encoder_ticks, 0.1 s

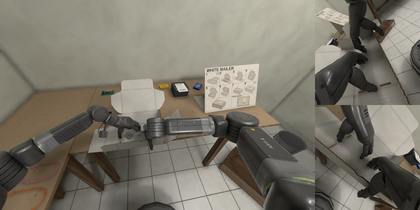R joints 72 27 -88 111 38 -83 79, 444 -32 804, -10 -1 -99, 99 11 -11, 87, tips 15 -6 124, 21 96 125, 4 97 125, -12 97 122, -27 97 106. L joints 66 35 -73 86 91 -58 -42, 497 73 796, 1 -1 -100, -12 99 -1, 87, tips 14 4 124, 21 -99 125, 4 -97 125, -12 -100 121, -28 -98 105. Torso joints 255. Base. Head -10 38. Camera 113 -14 1351, 73 -13 -67, -17 -99 1
2868,2357,1047,3311,2485,1104,2947,87,15,-6,124,21,96,125,4,97,125,-12,97,122,-27,97,106,2802,2442,1217,3027,3083,1384,1569,87,14,4,124,21,-99,125,4,-97,125,-12,-100,121,-28,-98,105,255,0,0,2048,1937,2478

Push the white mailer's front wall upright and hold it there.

2865,2361,1029,3311,2472,1118,2959,82,15,0,125,21,97,125,4,97,125,-12,98,122,-27,97,106,2795,2439,1213,3018,3083,1385,1562,89,15,5,124,21,-99,125,4,-99,125,-12,-100,121,-28,-100,105,255,0,0,2048,1938,2478
